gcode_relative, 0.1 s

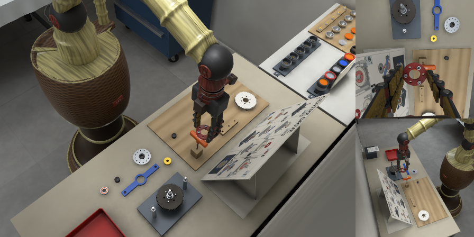R 671 -49 242, 0 -1 -100, -99 14 -1, 50. Base. Camera 908 -507 1039, -34 45 -83, 79 61 1

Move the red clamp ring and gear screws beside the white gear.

G91 G1 X-0.8 Y23.5 Z1.4 A0.0 B0.0 C0.0 S40.4
